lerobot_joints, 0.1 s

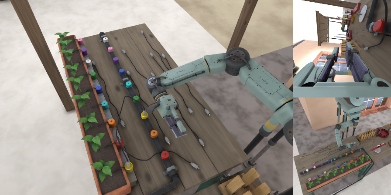R joints 90 98 -110 81 7 99 -26, 596 -217 136, 3 100 -2, 12 -3 -99, 20. Torso joints 611. Base. Camera 885 103 841, -26 -57 -78, -91 41 0
{"j1.pos": 89.9, "j2.pos": 98.0, "j3.pos": -109.9, "j4.pos": 81.3, "j5.pos": 6.9, "j6.pos": 99.4, "j7.pos": -25.8, "grip.pos": 17, "t1.pos": 611.2, "forward.pos": 0.0, "left.pos": 0.0, "turn_left.pos": 0.0}

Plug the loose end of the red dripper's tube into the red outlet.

{"j1.pos": 88.8, "j2.pos": 99.6, "j3.pos": -106.8, "j4.pos": 87.4, "j5.pos": -2.6, "j6.pos": 97.9, "j7.pos": -10.5, "grip.pos": 17, "t1.pos": 610.8, "forward.pos": -0.1, "left.pos": 0.2, "turn_left.pos": 0.0}
